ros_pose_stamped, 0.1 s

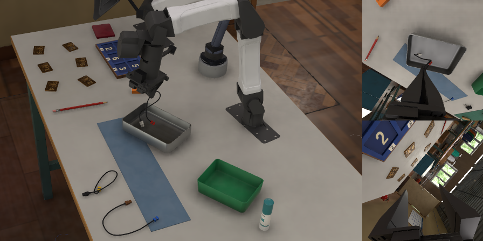R 272 -317 130, 93 17 -33, 9 77 64, 75. L 345 167 125, 15 -5 -99, -35 93 -10, 0. Camera 1082 1372 1170, -45 -64 -63, -84 54 4
right_pose: {position: {x: 0.2716, y: -0.3170, z: 0.1301}, orientation: {x: 0.224, y: 0.785, z: 0.257, w: 0.516}}
right_gripper: {position: 0.0750}
left_pose: {position: {x: 0.3452, y: 0.1670, z: 0.1245}, orientation: {x: -0.180, y: 0.980, z: -0.037, w: 0.069}}
left_gripper: {position: 0.0005}

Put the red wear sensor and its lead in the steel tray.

right_pose: {position: {x: 0.2716, y: -0.3170, z: 0.1300}, orientation: {x: 0.224, y: 0.785, z: 0.257, w: 0.516}}
left_pose: {position: {x: 0.3423, y: 0.1751, z: 0.1019}, orientation: {x: -0.181, y: 0.981, z: -0.035, w: 0.066}}
left_gripper: {position: 0.0000}
